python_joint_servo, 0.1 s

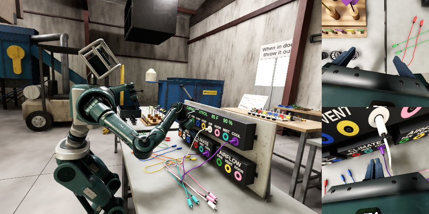R joints 50 43 -33 102 42 -91 35, 583 -295 164, 59 -4 -81, -8 -100 -1, 3. L joints -30 89 48 121 92 -85 16, 396 386 223, 36 -9 -93, -25 -97 0, 110. Torso joints 335. Base. Camera 77 -1038 469, 35 92 -16, 94 -35 5
right.servo_j([0.869, 0.751, -0.569, 1.779, 0.725, -1.588, 0.619])
right.gripper.move(0.003)
left.servo_j([-0.517, 1.548, 0.835, 2.116, 1.611, -1.486, 0.283])
left.gripper.move(0.110)
torso.move(0.335)
base.move(0.000, 0.000, 0.000)

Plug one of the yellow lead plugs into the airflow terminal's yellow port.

right.servo_j([0.754, 0.744, -0.596, 1.763, 0.650, -1.460, 0.636])
right.gripper.move(0.007)
